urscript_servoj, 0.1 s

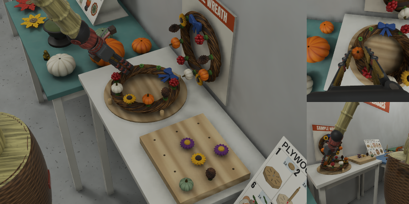R joints -48 8 62 80 73 -14 126, 511 445 49, 53 24 -81, 42 -91 0, 41. Torso joints 261. Base. Camera 399 -929 1151, 12 71 -69, 98 -19 -3
servoj([-0.8450, 0.1473, 1.0872, 1.3906, 1.2800, -0.2480, 2.2042])
rq_move(176)
set_torso([0.261])
set_base([0.000, 0.000, 0.0000])

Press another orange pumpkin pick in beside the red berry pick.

servoj([-0.8481, 0.1514, 1.1073, 1.3721, 1.2677, -0.2581, 2.2154])
rq_move(153)
set_base([0.000, 0.000, 0.0001])
